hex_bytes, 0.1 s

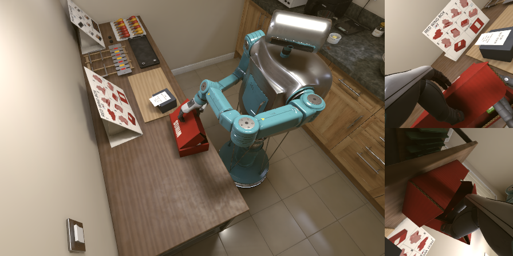R -31 902 752, -99 3 -14, 14 1 -99, 0, tips 15 36 124, 19 49 125, 5 51 125. L -19 851 648, 6 100 2, 96 -6 27, 66, tips 14 -3 124, 21 -84 126, 4 -84 125. Base. Camera 1897, -1 83 56, 100 1 0

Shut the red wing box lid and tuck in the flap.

8247ED7997CD84F807FFF7F37F180180080080080080E7F2800800800800800800722800800800800800800800800800800800800
